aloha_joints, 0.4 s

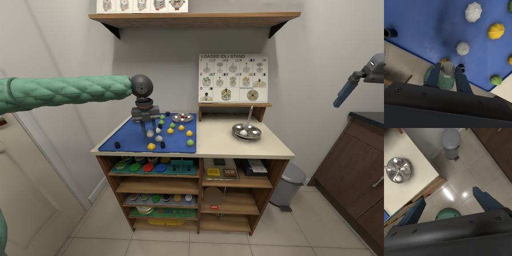R joints 139 69 -104 126 -76 99 -110, 572 -360 281, 33 -9 -94, -26 -97 0, 110. L joints 124 67 -113 125 105 -90 -95, 597 332 85, 0 1 -100, 48 -88 -1, 33. Torso joints 452. Base. Camera 147 21 397, 85 20 -49, 23 -97 0
[2.168, 1.162, -1.967, 2.189, 1.839, -1.571, -1.659, 0.30, 2.422, 1.205, -1.809, 2.198, -1.334, 1.734, -1.919, 1.00, 0.452, 0.000, 0.000, 0.000]

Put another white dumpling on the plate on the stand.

[2.141, 0.955, -1.939, 2.127, 1.895, -1.499, -1.406, 0.29, 2.423, 1.206, -1.809, 2.199, -1.333, 1.734, -1.919, 1.00, 0.452, 0.000, 0.000, -0.001]
